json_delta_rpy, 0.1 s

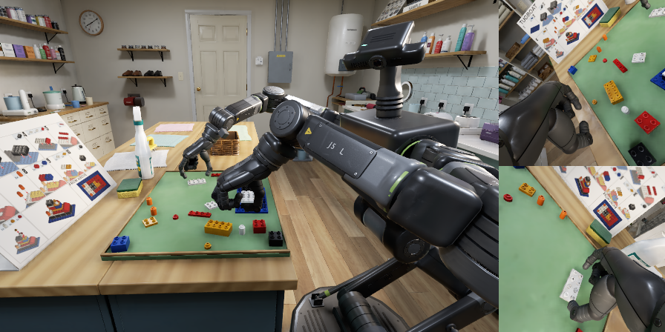R 611 -197 43, 0 0 -100, 97 23 0, 43, tips 15 7 119, 15 87 120, 6 43 74, -10 40 66, -22 39 59. L 485 191 114, 1 0 -100, -97 24 -1, 12, tips 17 -27 106, 17 -66 107, 6 -43 74, -10 -40 66, -22 -39 59. Base. Camera 513 646 392, -11 -93 -35, -99 11 1

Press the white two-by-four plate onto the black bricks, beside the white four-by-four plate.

{"right": {"position": {"x": -0.2, "y": 0.1, "z": -6.0}, "rotation": {"roll": 0.4, "pitch": 0.4, "yaw": 0.0}}}
